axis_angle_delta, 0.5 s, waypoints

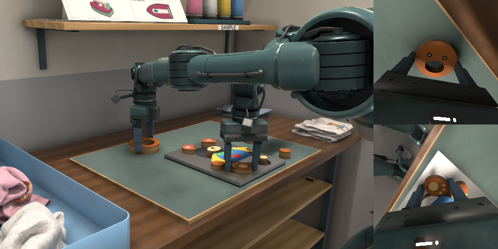R 313 86 38, 0 0 -100, 63 78 0, 61. L 632 139 34, 0 0 -100, 50 -87 0, 95. Base. Camera -184 841 401, 65 -71 -28, -73 -68 3

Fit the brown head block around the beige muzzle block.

right position: 0.1 0.0 0.7; rotation: -0.39 -0.31 -0.87 0.1
left position: 0.0 -0.1 1.1; rotation: 0.20 -0.98 0.06 0.1; gripper: 9.1
base: 0.0 0.0 0.0
